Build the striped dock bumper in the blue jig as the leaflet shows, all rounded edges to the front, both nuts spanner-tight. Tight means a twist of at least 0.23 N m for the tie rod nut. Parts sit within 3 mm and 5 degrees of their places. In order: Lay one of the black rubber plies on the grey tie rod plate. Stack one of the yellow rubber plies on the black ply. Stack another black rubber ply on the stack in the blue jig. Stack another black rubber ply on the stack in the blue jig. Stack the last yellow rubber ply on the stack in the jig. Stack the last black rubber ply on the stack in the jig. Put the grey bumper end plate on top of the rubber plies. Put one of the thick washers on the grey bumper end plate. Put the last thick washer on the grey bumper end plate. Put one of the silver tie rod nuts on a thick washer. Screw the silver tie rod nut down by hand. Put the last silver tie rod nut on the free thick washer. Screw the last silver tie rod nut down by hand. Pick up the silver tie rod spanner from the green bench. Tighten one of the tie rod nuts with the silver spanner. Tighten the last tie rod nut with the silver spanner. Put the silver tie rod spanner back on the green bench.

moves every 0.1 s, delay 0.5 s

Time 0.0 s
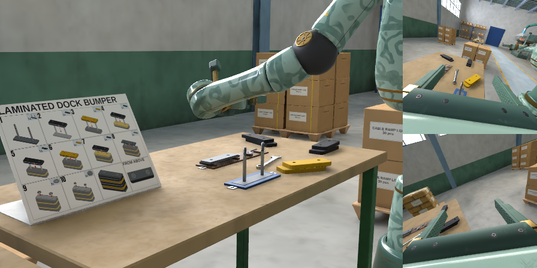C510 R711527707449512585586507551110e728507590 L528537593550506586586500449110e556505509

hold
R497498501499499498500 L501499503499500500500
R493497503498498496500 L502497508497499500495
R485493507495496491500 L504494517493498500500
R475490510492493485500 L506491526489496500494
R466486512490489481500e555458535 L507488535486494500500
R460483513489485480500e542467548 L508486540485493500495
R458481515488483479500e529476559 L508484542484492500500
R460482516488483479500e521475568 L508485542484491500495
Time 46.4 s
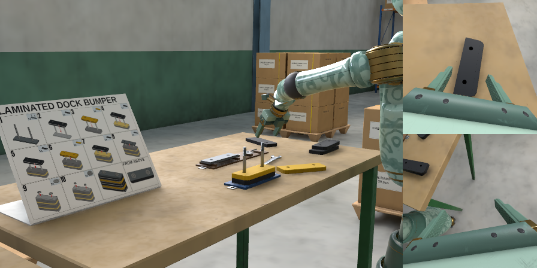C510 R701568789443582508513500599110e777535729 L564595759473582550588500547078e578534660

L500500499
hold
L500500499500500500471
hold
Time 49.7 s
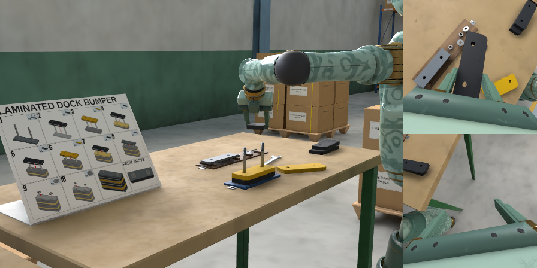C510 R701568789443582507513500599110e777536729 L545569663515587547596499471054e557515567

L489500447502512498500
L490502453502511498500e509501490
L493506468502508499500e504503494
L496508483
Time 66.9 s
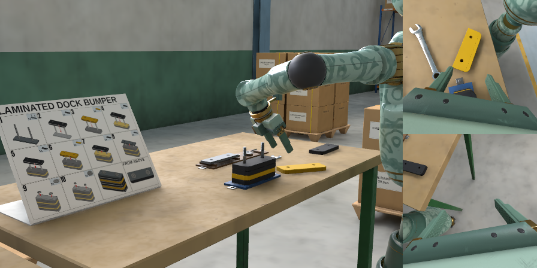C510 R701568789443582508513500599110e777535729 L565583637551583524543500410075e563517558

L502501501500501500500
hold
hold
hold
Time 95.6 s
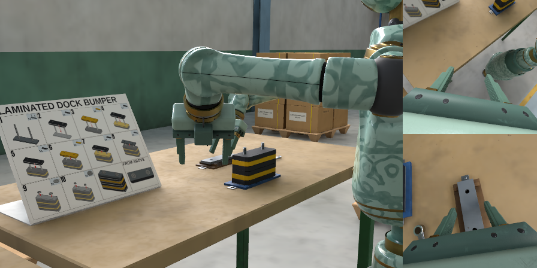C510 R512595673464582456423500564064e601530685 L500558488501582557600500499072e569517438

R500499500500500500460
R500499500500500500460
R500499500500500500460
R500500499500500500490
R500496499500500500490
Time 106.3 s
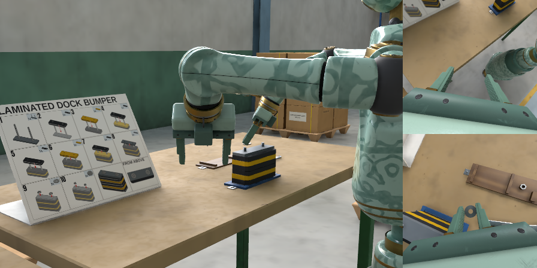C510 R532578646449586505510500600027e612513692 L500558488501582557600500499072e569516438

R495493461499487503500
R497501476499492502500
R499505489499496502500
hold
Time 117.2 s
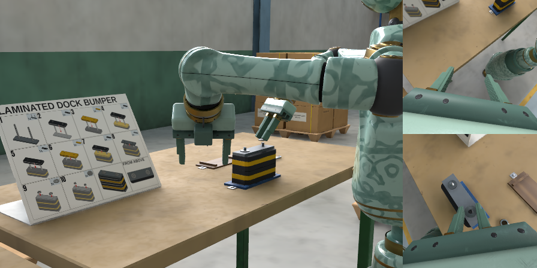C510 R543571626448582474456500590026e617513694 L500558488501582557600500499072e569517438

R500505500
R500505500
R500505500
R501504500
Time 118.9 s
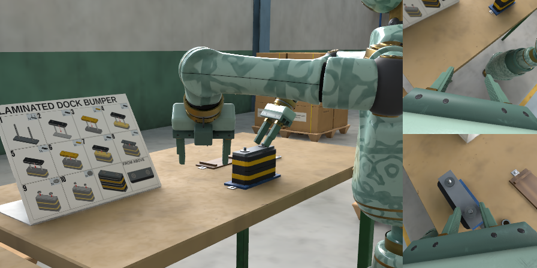C510 R542576625448582476457500590042e616516694 L500558488501582557600500499072e569517438

R491511548494523484500
R491514550495524484500
R492514549496525484500
R492514550497526485500
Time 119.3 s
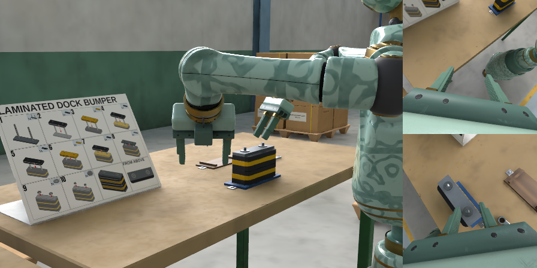C510 R542570630451584477463504593042e617512695 L500558488501582557600500499072e569517438

R491513550498526485496
R491513550499526486500
R491513550501527486500
R492513550502527487500
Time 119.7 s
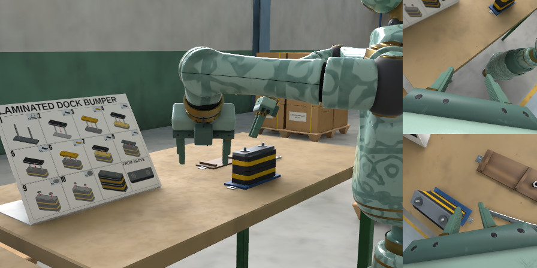C510 R538575650465592483499517598039e619512695 L500558488501582557600500499072e569517438

R492511547503526488497
R493510543504523489500
R494508534504518492500
R496506523504512495500
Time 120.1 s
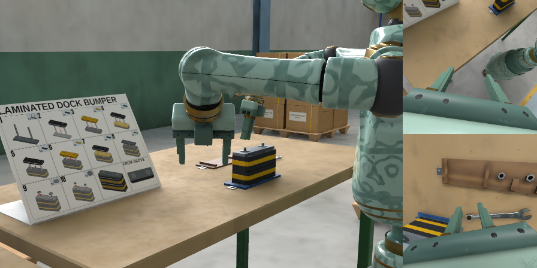C510 R533581671481598490540517590035e614512693 L500558488501582557600500499072e569517438

R499503513503507497500
hold
R500500501
hold
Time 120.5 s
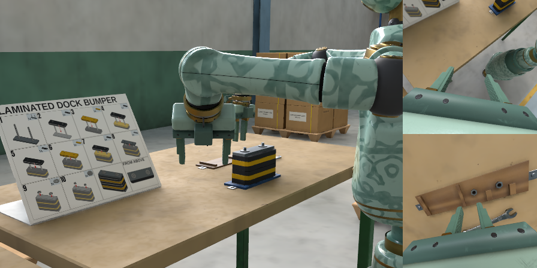C510 R530585690496600497571505570032e604514688 L500558488501582557600500499072e569517438

hold
R500499500
R500500500
R500505499
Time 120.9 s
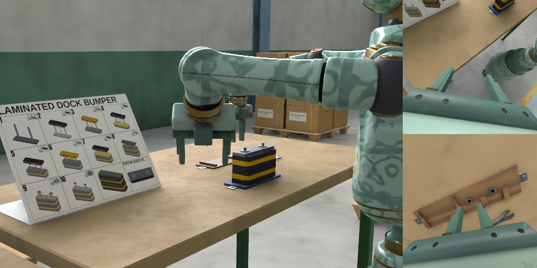C510 R529587695500600500578500563032e599515685 L500558488501582557600500499072e569517438

R501511499500499500500
R500519499500498500500
R500525498500498500500
R501522498
R501515500
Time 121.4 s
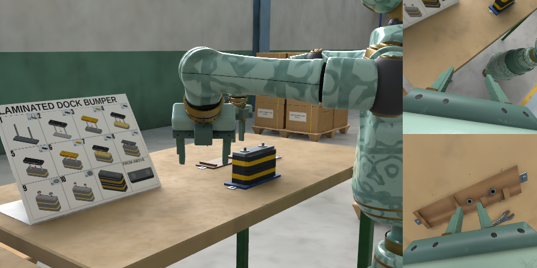C510 R529587695500600500577500563032e599515685 L500558488501582557600500499072e569517438

R500510500
R500508500500499500500
R500504500
hold
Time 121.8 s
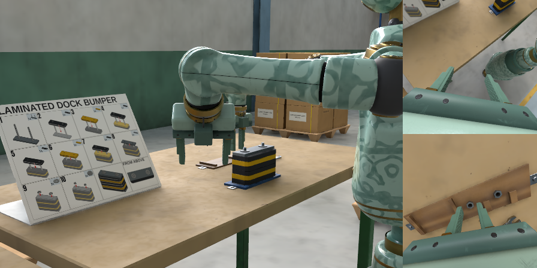C510 R529596694500600500576500565032e598520684 L500558488501582557600500499072e569517438

hold
hold
hold
R501499500500500500468
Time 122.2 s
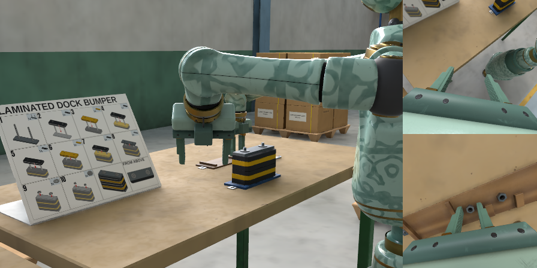C510 R529600694500600500575500566032e597523683 L500558488501582557600500499072e569517438

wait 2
R500500500
R500497500
R500490500
R500483493500498500500
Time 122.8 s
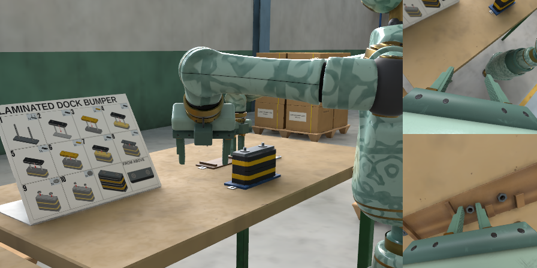C510 R529600694500600500575500566016e597523683 L500558488501582557600500499072e569517438

R500478480500493500500
R500477466500489500500
R500479455499485500500e501480501
R499480449499483500500
R499481447500482500500
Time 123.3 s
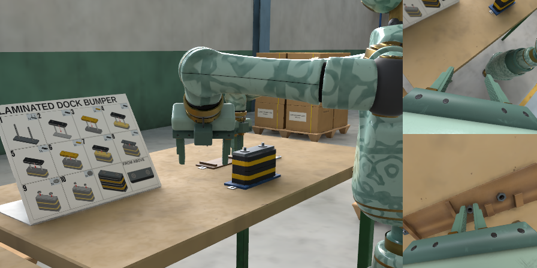C510 R529599694500600500575500566016e597522683 L500558488501582557600500499072e569517438

R499481447500482499500
R499481447499482499500
R499481447499482500500
R500481447499482500500
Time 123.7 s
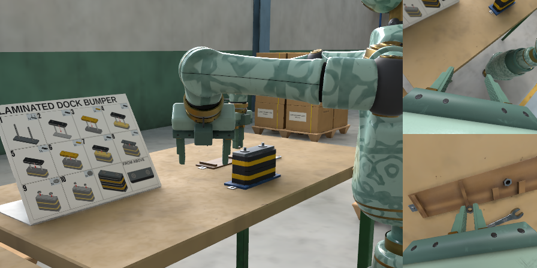C510 R529590681500600500564500576016e599515685 L500558488501582557600500499072e569517438

R500482448499483500500
R499481447499483500500
R499481448500483500500
R499481448500482500500
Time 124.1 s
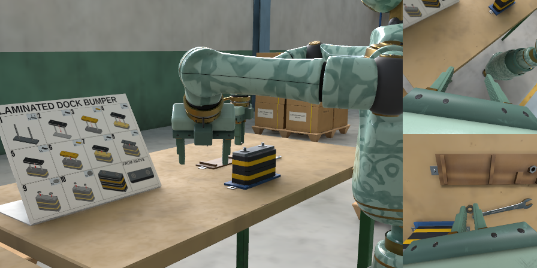C510 R529581659500600501542499591016e595508681 L500558488501582557600500499072e569516438

R499483450500483500500
R499484453500484500500
R500491463499487500500
R500499477499492500500
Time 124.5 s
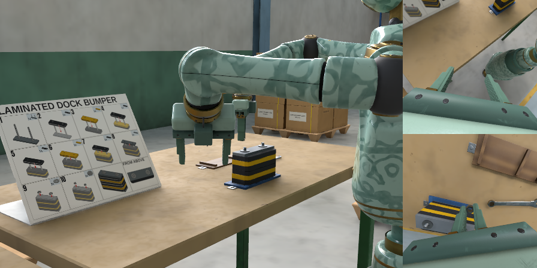C510 R529574636500600500517500599016e589503674 L500558488501582557600500499072e569516438

R500504489
R501503497500499500500
hold
hold
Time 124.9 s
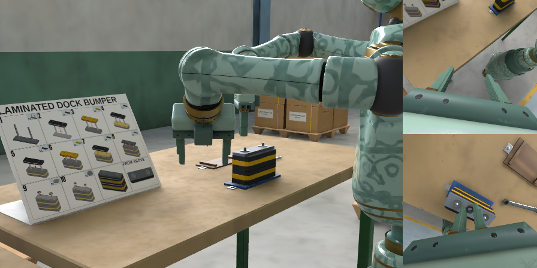C510 R529566614500600501491499600016e581498663 L500558488501582557600500499072e569516438

hold
R500501499
R500503498
R501504498
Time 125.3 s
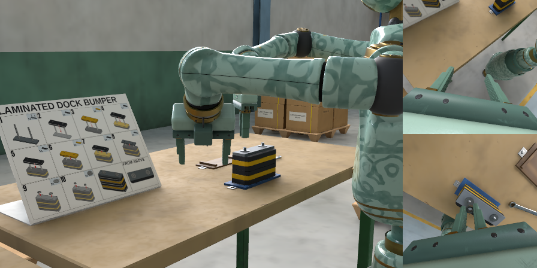C510 R529567608500600500484500599016e579499659 L500558488501582557600500499072e569516438

R501504499
R501504499
R500505500
R500505500
R500504500
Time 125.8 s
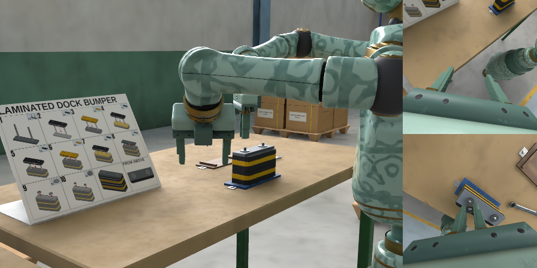C510 R529567607500600500484500599016e578499659 L500558488501582557600500499072e569516438

R501504500
R501504500
R501505500
R500505500
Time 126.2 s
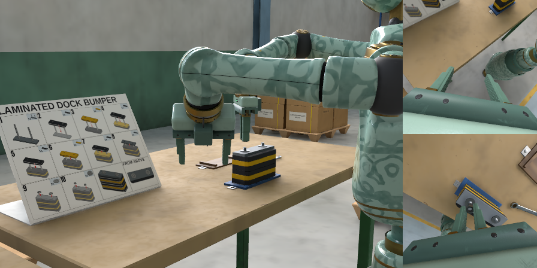C510 R529569607500600500484500599016e578500659 L500558488501582557600500499072e569516438

R500504500
R501503500
R501503500
R500502500
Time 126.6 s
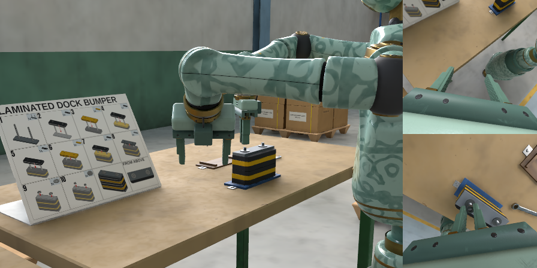C510 R529571607500600500484500599016e578501659 L500558488501582557600500499072e569516438

R500502500
R501502500
hold
hold
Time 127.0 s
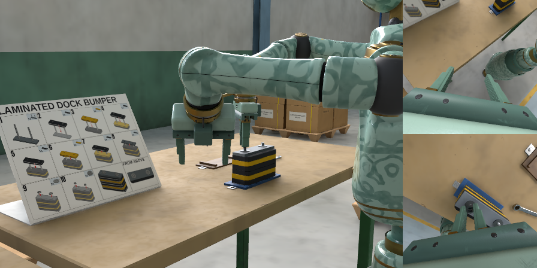C510 R529574607500600500484500599016e577503659 L500558488501582557600500499072e569516438

hold
hold
hold
hold
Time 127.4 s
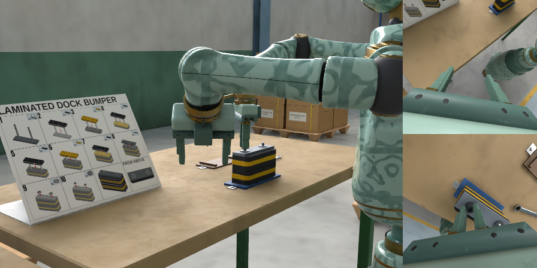C510 R529575607500600500484500599016e577503659 L500558488501582557600500499072e569516438

hold
R500500500500525500500
R500500500500549500500
R501500500500559500500
R501500499500559500500
R500500499500559500500
R500500499500559500500
R500500499500560501500
R500500498500559501500
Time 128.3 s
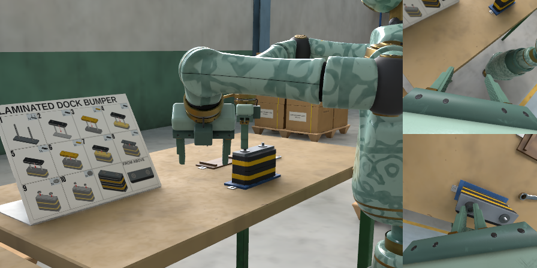C510 R529575607500600500519500598016e577505659 L500558488501582557600500499072e569516438

R500500498500560500500
R499500498500560500500
R499500498500560501500
R499500498500556501500
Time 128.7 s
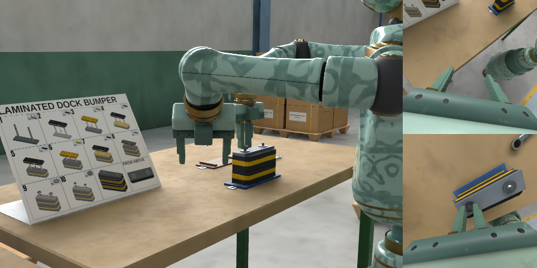C510 R529575607500600500588500547016e577508660 L500557488501582557600500499072e569516438

R499500498499540501500
R499500498499523501500
R498500498500515501500
R498500498500513500511e500518498
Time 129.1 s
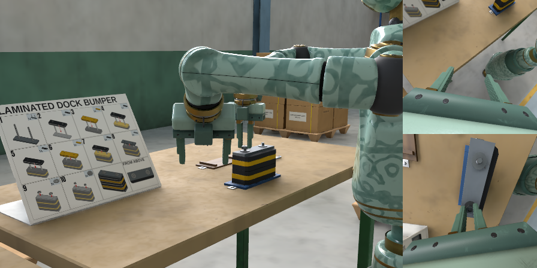C510 R529575607501600500592500461016e578512661 L500557488501582557600500499072e569516438

R498500499500508501500
hold
R501499500
R501499500499496500500
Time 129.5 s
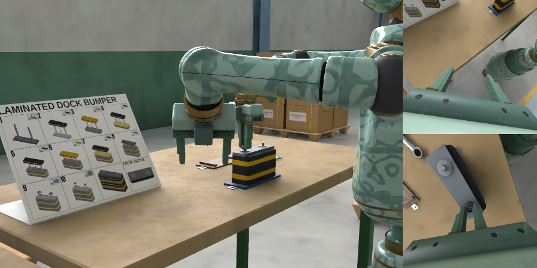C510 R529575607500600500553500415016e578516661 L500557488501582557600500499072e569516438

R500499500499476500500
R500500500500454500500
R501499500500443500500
R501499500500441500500
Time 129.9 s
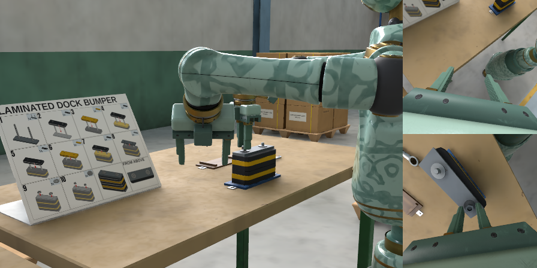C510 R529575607500600500542500409027e578520661 L500558488501582557600500499072e569516438

R500499500500442500500
R500500500500442500500
R501500500500442500500
R501499500500441500500
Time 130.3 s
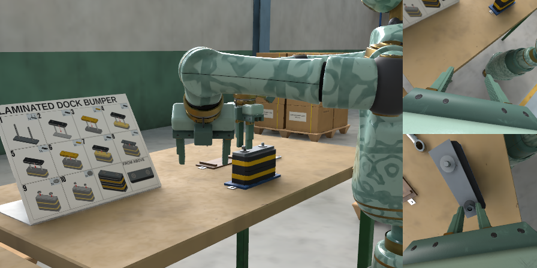C510 R529575607500600500570500429027e578518661 L500558488501582557600500499072e569516438

R500499500500442500500
R500499500500441500500
R501499500500441500500
R501499500500442500500
